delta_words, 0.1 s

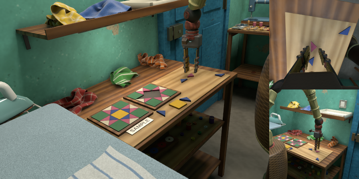R 261 455 1163, -1 100 -1, 83 0 -55, 35. Camera 1273, -4 43 90, 100 9 0

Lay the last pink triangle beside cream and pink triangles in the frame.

R right 5 down 1 away 7 tipaway 1 cw 2
